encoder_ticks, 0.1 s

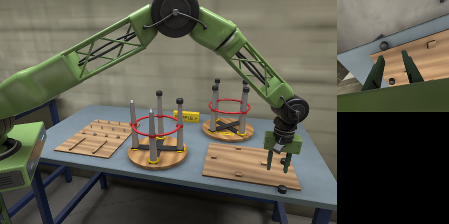R joints 17 59 75 0 47 -69, 998 -281 71, -1 0 -100, -79 62 1, 44. Torso joints 655. Base. Camera 422 -827 584, 28 88 -37, 95 -31 -2
2238,2723,2896,2050,2578,1265,44,655,0,0,2048

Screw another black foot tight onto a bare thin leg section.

2248,2754,2857,2048,2581,1223,44,655,0,0,2048
